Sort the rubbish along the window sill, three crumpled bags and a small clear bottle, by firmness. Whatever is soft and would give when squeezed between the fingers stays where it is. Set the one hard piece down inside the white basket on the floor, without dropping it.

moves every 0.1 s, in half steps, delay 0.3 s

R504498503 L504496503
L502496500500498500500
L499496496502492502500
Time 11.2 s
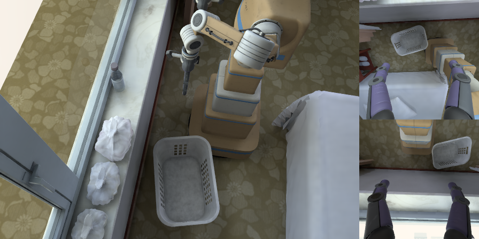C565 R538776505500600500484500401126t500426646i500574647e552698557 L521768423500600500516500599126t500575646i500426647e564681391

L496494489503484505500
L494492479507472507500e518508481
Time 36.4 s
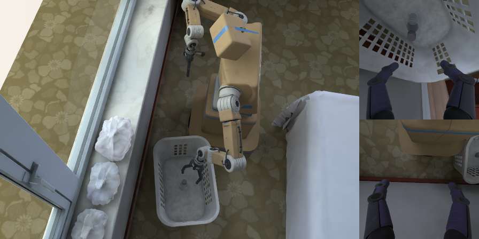C565 R535912539504600500484500401126t500426646i500574647e533833590 L542983378470587460580500441092t500555646i500446647e588880369

L538474479
L527480485
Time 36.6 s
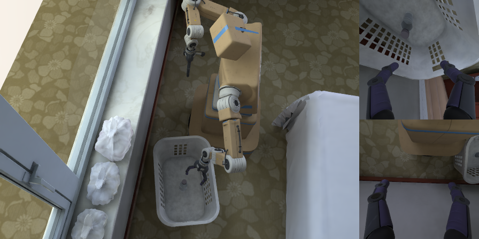C565 R535912539504600500484500401126t500426646i500574647e533833590 L548979375470587460580500441092t500555646i500446647e586873367

L516486491
hold
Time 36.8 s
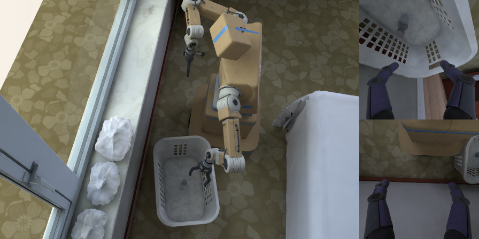C565 R535912539504600500484500401126t500426646i500574647e533833590 L552976373470587460580500441092t500555646i500446647e584868365

hold
hold
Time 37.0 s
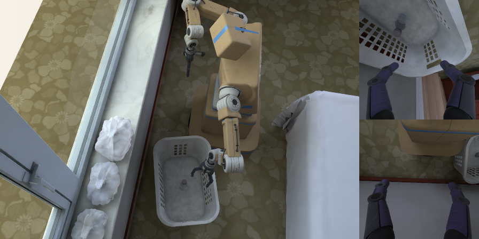C565 R535912539504600500484500401126t500426646i500574647e533833590 L554975372470587460580500441092t500555646i500446647e583867365

hold
hold
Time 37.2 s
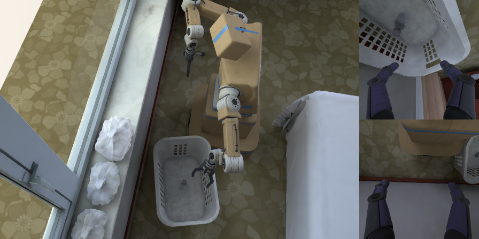C565 R535912539504600500484500401126t500426646i500574647e533833590 L554975372470587460581500441092t500555646i500446647e583867365

L500496498
hold
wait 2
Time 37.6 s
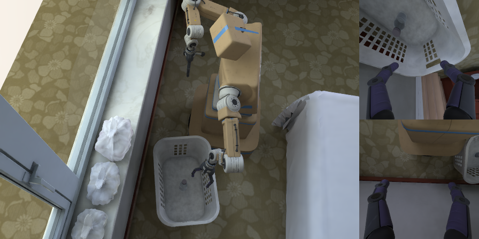C565 R535912539504600500484500401126t500426646i500574647e533833590 L554975372470587460581500441092t500555646i500446647e583867365

hold
hold
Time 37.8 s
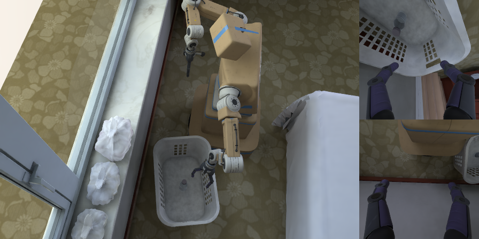C565 R535912539504600500484500401126t500426646i500574647e533833590 L554975371470587460581500441092t500555646i500446647e583866365

hold
hold
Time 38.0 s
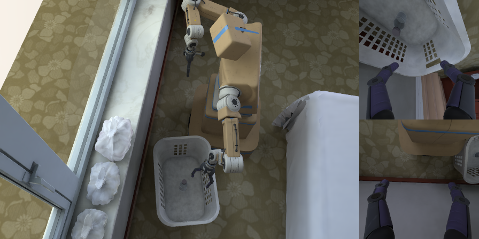C565 R535912539504600500484500401126t500426646i500574647e533833590 L554975371470587460581500441092t500555646i500446647e583866365

hold
hold
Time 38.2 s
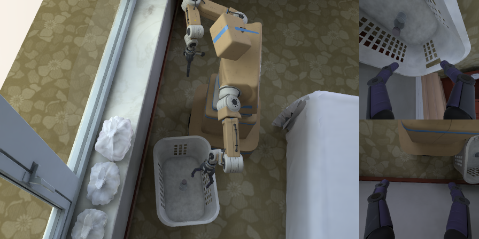C565 R535912539504600500484500401126t500426646i500574647e533833590 L554975371470587460581500441092t500555646i500446647e583866365

hold
hold
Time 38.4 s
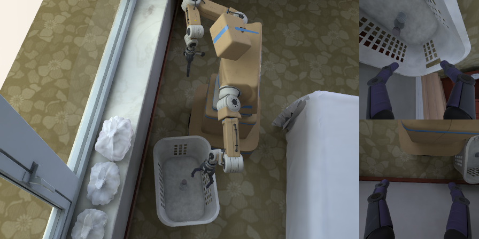C565 R535912539504600500484500401126t500426646i500574647e533833590 L554975371470587460581500441092t500555646i500446647e583866365

hold
hold
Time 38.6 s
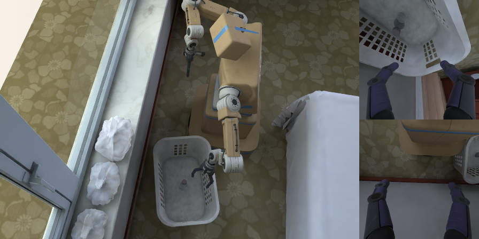C565 R535912539504600500484500401126t500426646i500574647e533833590 L554975371470587460581500441092t500555646i500446647e583866365

done
